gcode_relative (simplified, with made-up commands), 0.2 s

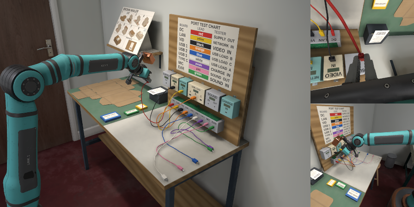R 870 163 239, 70 17 -69, -24 97 0, 11. Base. Camera -30 -951 781, 58 68 -44, 76 -65 -1

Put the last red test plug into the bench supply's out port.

G91 G1 X29.1 Y-2.6 Z-0.6 A0.0 B-0.1 C-7.2 S0.0
